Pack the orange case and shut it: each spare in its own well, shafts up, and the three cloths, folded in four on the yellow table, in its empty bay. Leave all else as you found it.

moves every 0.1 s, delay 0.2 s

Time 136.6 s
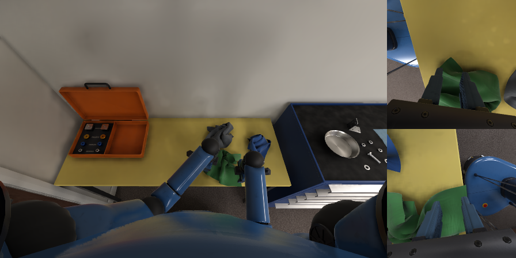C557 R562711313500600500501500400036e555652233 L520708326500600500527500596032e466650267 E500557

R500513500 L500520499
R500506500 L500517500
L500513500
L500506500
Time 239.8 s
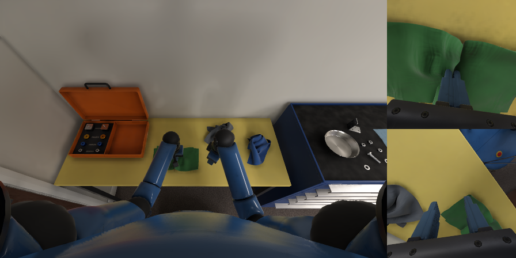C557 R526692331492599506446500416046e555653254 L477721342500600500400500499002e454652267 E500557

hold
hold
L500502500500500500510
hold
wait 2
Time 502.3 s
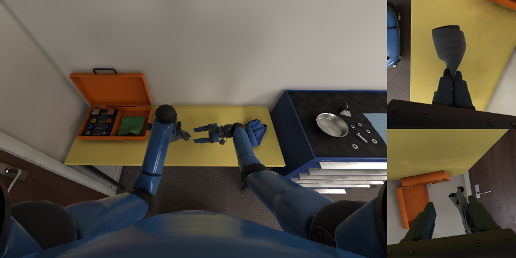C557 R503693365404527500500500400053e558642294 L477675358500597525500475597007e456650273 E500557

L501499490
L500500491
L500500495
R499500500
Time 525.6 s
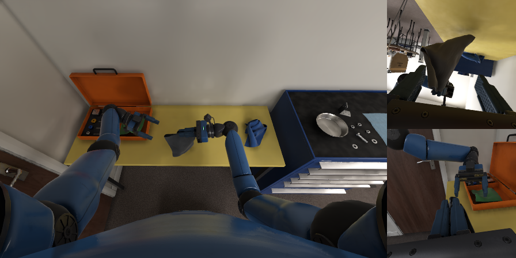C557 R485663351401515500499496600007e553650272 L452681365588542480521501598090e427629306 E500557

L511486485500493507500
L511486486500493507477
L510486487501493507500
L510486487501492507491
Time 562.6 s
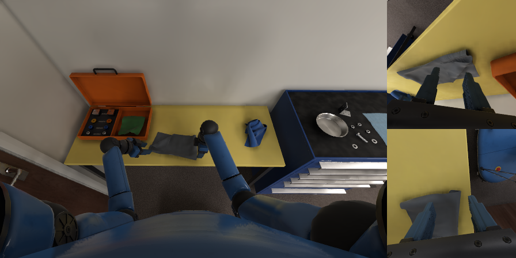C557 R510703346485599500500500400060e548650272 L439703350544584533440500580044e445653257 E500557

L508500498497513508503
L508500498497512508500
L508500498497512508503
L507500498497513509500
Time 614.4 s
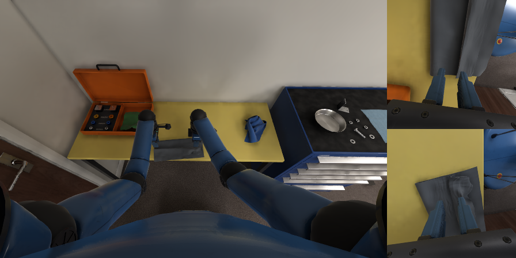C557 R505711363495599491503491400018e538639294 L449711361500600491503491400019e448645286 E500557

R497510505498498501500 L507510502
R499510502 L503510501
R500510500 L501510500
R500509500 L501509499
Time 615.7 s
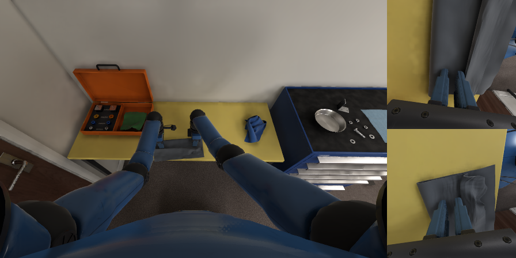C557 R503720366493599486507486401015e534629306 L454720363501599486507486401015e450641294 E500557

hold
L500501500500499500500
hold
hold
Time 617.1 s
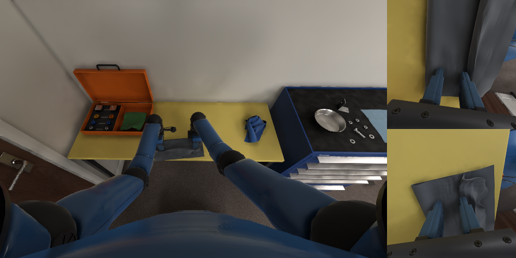C557 R503721365493599490507491401031e535633303 L454721362501600491507490401030e450643291 E500557

R501502496501500500505 L501501497501500500505
R501501495 L501501497501500500500
R501502496500500500505 L500501497501500500505
R500502497 L500501497
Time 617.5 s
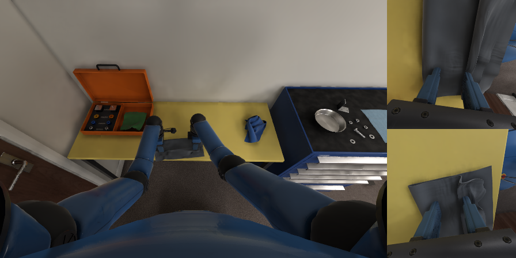C557 R504721364493599493507493400041e536636299 L454721360501600492507492401041e450645287 E500557

R500502497500500500505 L500501497501500500505
R501501496501500500500 L500501497
R501501496 L500501497
hold
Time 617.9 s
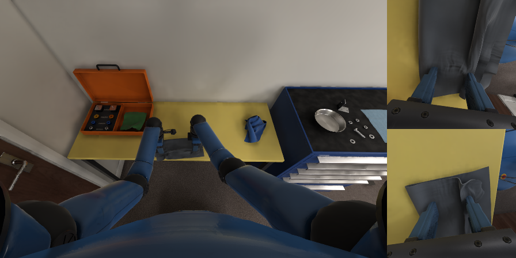C557 R504721363493600494507494400051e537637297 L454721359501600494507494400051e450646285 E500557

R500501498
hold
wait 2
R500496499 L500496500
R500491499 L500490499
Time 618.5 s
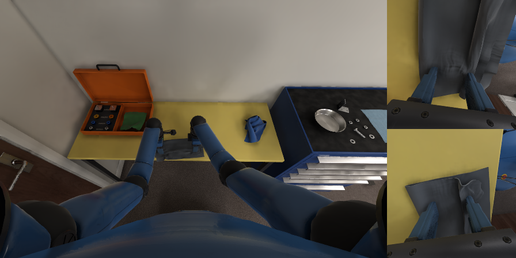C557 R504721362493600494507495400051e537638295 L454721359501600494507494400051e450646284 E500557

R500486499 L499486499
R501484498500500499503 L496484499501500500503
R502485496501500498500 L492485497
R502487495502500498506 L488487495502500501505
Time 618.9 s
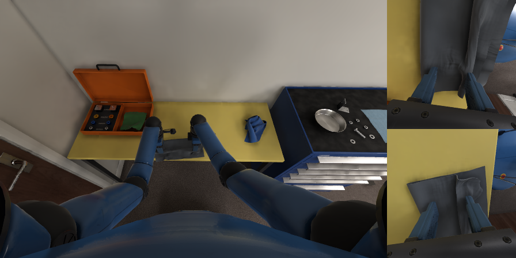C557 R504717362493600494507495400051e538639293 L454718358501600494507494400051e450647282 E500557

R502488494502500498500 L487488495
R502488493502500497500 L487488495502500500503
R502489493502500497500 L487488495502500500500
R502489494502500498503 L488489495501500500500
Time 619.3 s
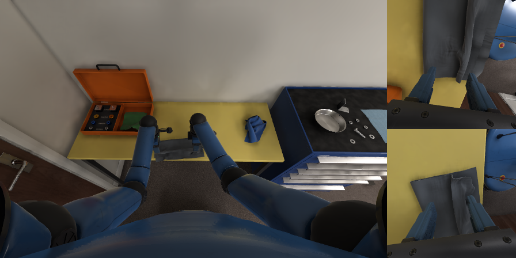C557 R505711360495600497507497400057e539642289 L449711357500600497507497400056e449648279 E500557

R502491495501500498500 L490491496501500500500
R501494497501500498500 L492493498
R500497499
L499499499
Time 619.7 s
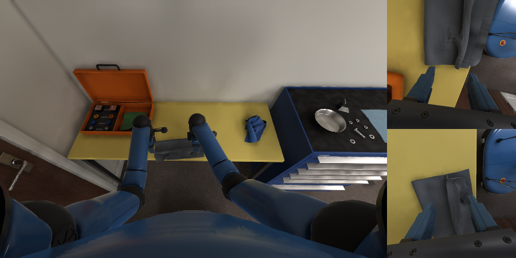C557 R506707357499600499507499400060e540644285 L444707355500600499507499400059e447649275 E500557

hold
L500500500
R500500500500500500489 L501501501501500500490
R500502504 L504502503
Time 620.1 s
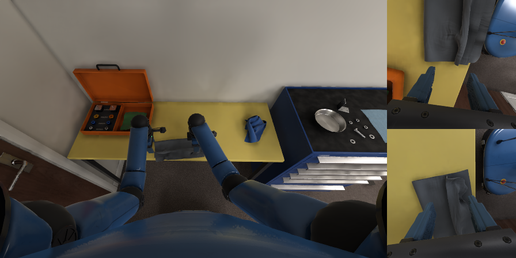C557 R506706357500600500507500400060e540644284 L443706354500600499507499400059e447650275 E500557

R500505508500500501471 L508505505500499500472
R499507511 L511508508
R499509513500500502460 L513509511500499500476
R499510515500500502473 L514509511
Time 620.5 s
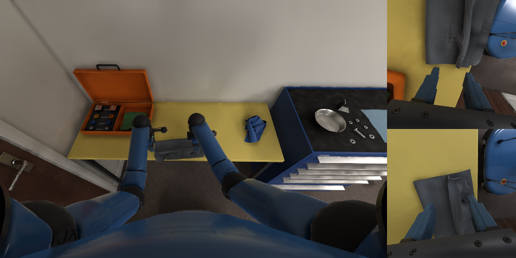C557 R506707359500600500507500400054e539644286 L445707356500600500508500400038e448649276 E500557

R499509514500499502475 L514510510500499500483
R499509512 L512510508
R500510509500500501500 L509509507
R500509505 L506509504501499500500
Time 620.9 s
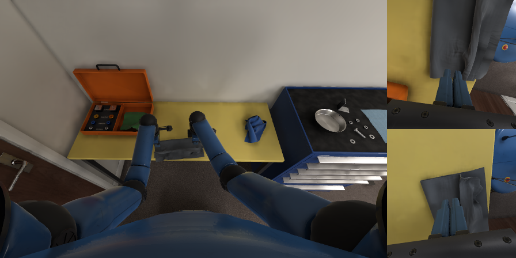C557 R505711364497600500507500400006e538640292 L450711360500600500509500400007e449648280 E500557

R500510502 L503510501
R500510501 L501510500500500500500
R500509500 L500509500
L500505500
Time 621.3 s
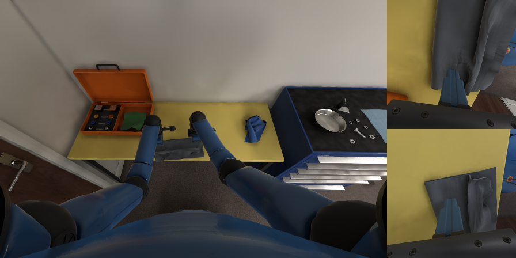C557 R505716367496600499507500400000e537638296 L454716362500600500510500401000e450647283 E500557

R500501500 L500501500
hold
hold
R500502500 L500503500
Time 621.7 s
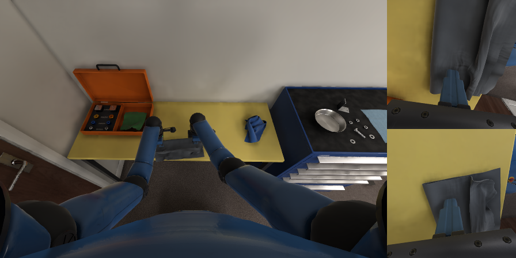C557 R505719367496600499507500400000e536637297 L454719362500600500510500401000e450646283 E500557

R500505500 L500506500
R500507500 L500507500
R500506500 L500506500
R500503500
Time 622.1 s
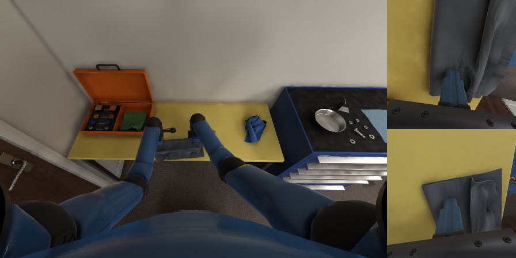C557 R505720368496600500507500400000e536637298 L454720362500600500510500401000e450646284 E500557

R500501499
hold
hold
hold
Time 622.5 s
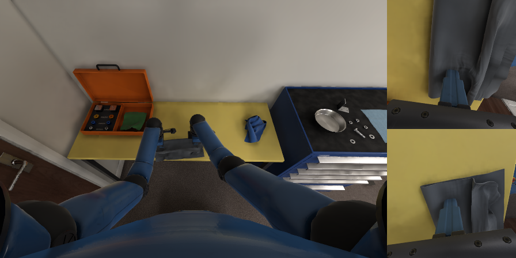C557 R505721368496600500507500400000e536636298 L454722362500600500510500401000e450646284 E500557

R500500495500501500500 L500500496500501500500
R501500490 L500500493
R501500488500501500500 L501500491500501500500
R501500487 L501500490500502500500
R501500487500501500500 L500500490500502500500
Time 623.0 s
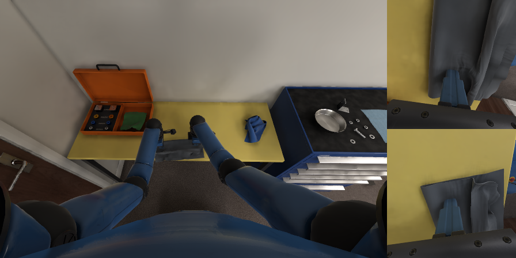C557 R505721365496600500506500400000e537638295 L454722361500600500509500400000e450647282 E500557

R500500488 L500500491500502500500
R500501489500501500500 L500501491
R501500489500502500500 L501500492500502500500
R501500488 L501500491
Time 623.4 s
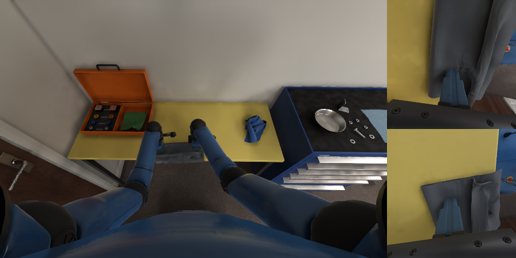C557 R505721360496600500505500400000e539642289 L454722357500600500506500400000e450649278 E500557

R501501487500501500500 L500500490500502500500
R501500487 L500500491
R501500488499501500500 L500501491500501500500
R501500489500502500500 L501500491500502500500
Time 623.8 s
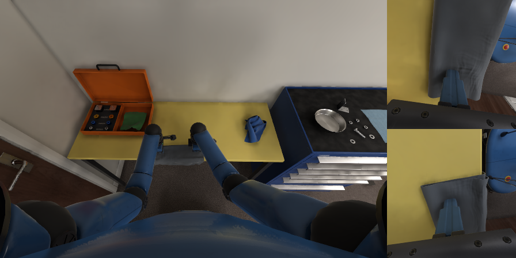C557 R506721355496600500503501400000e540645284 L454722353500600500504500400000e450650274 E500557

R501500488 L501500491
R500500489500501500500 L500500492499501500500
R500501490 L500500493500501500500
L500501496500501500500
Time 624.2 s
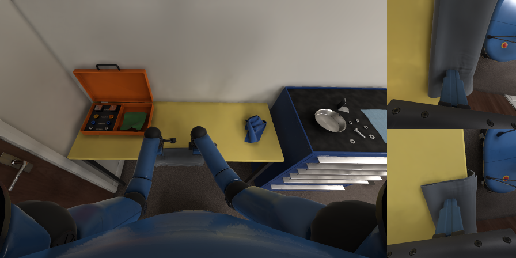C557 R506721350496600501501501400000e542647278 L454722349500600500502500400000e450651270 E500557

hold
L500500500
R500500500
hold
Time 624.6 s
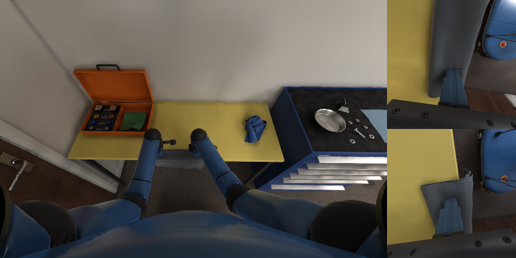C557 R506721347496600501500501400000e543648276 L454722347500600500500500400000e450651268 E500557

hold
hold
hold
hold
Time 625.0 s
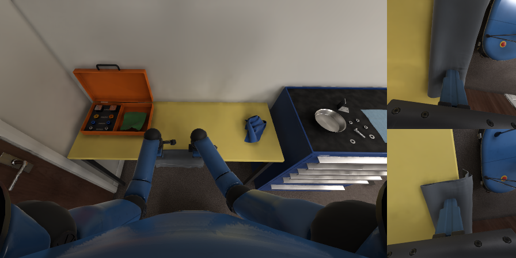C557 R506721347496600500500500400000e543648276 L454722347500600500500500400000e450651268 E500557

hold
hold
hold
hold
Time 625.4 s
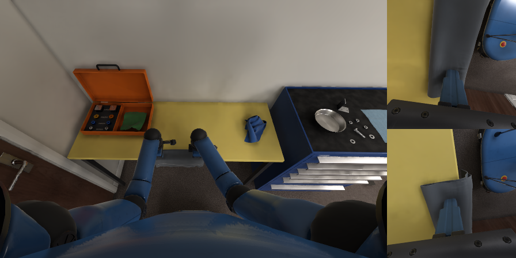C557 R506721347496600500500500400000e543648276 L454722347500600500500500400000e450651268 E500557

hold
hold
hold
hold
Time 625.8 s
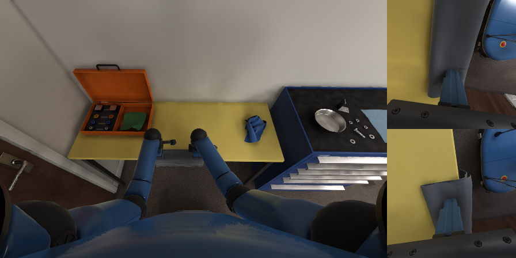C557 R506721347496600500500500400000e543648276 L454722347500600500500500400000e450651268 E500557

hold
hold
hold
hold
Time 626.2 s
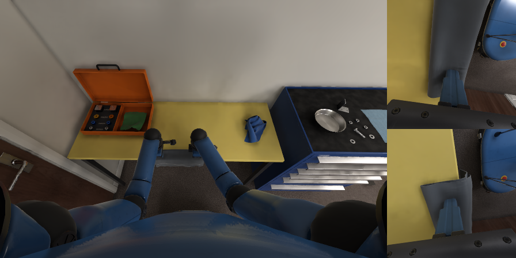C557 R506721347496600500500500400000e543648276 L454722347500600500500500400000e450651268 E500557

hold
hold
hold
hold
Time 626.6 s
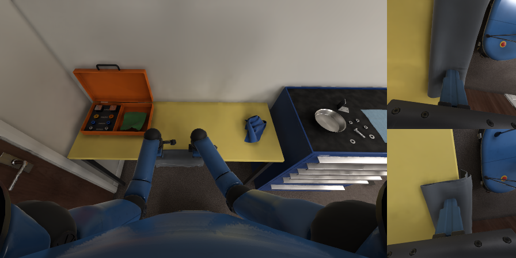C557 R506721347496600500500500400000e543648276 L454722347500600500500500400000e450651268 E500557

hold
hold
hold
hold
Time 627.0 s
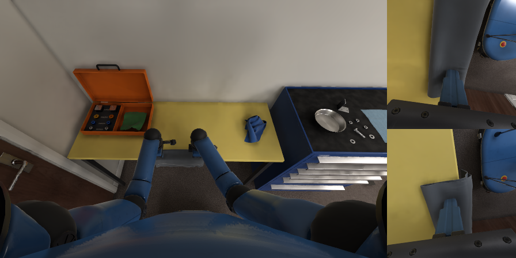C557 R506721347496600500500500400000e543648276 L454722347500600500500500400000e450651268 E500557

hold
hold
R500500506 L500500506
R501500511500500501500 L500500512
R500501515 L500501515
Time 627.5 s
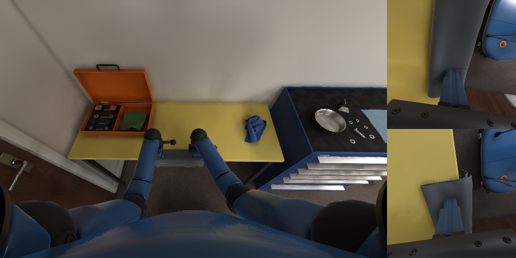C557 R506721347496600500500500400000e543648276 L454722347500600500500500400000e450651268 E500557

R500500516 L500500516
R500500515 L500500515
R500500515 L500501515
R500500516 L500500515
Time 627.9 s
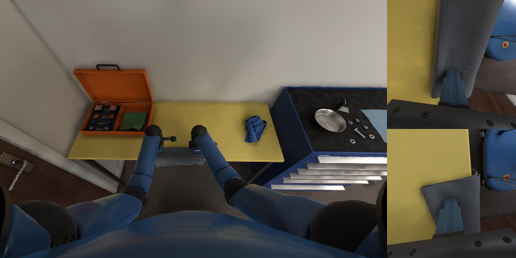C557 R506721352495600500500500400000e541646282 L454722352500600500500500400000e450650274 E500557

R500501516500500501500 L500500515
R500500516 L500501516
R500500515 L500500516
R500501515 L500500516
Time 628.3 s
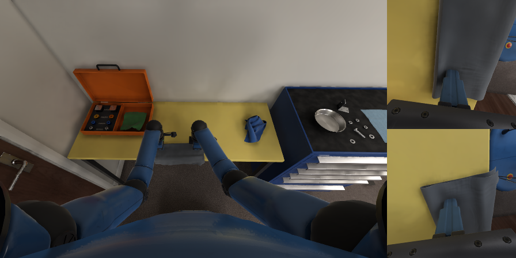C557 R506721359495600500500500400000e539643289 L454722359500600500500500400000e450647282 E500557

R500501516 L499501516
R501500516 L499500515
R500500515 L500500515
R500501514500500501500 L500500514
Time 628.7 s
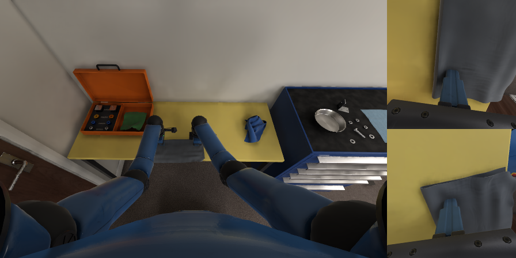C557 R506721367495600500500500400000e537638296 L454722367500600500500500400000e451644290 E500557

R500500512 L500500511
R500500506 L500500507
hold
R500500500
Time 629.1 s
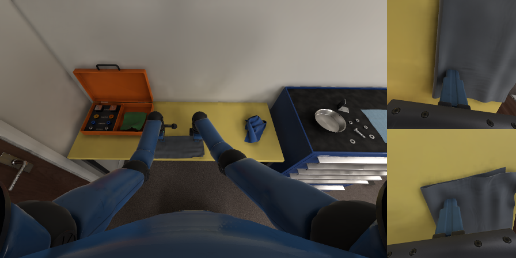C557 R506721373494600500500500400000e536632304 L454722372500600500500500400000e451640296 E500557

hold
L500499500
R500495500 L500495500
R500489500500500500510 L500490499500500500510
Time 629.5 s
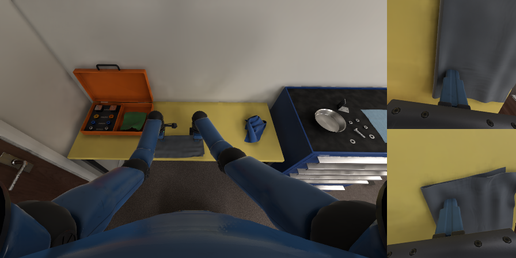C557 R506721373494600500500500400000e536632304 L454722373500600500500500400000e451639297 E500557

R500486497500500500507 L498486497500500500507
R501485494500500500517 L496484495500500500517
R501486490500500501500 L493486491
R500488487500500501530 L490488489500500500525
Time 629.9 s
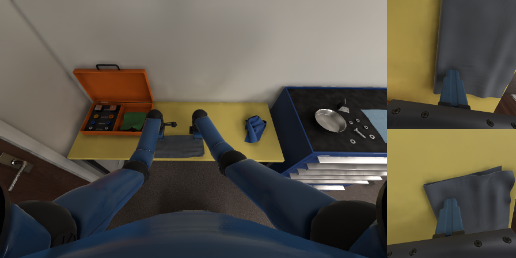C558 R506718372494600500500500400000e537634301 L454718372500600500500500400000e451641294 E500557

R500489486500500501500 L488489487
R501489486500500501518 L489489487500500500538
R501490486 L489490487
R501490486500500501512 L489490487500500500523
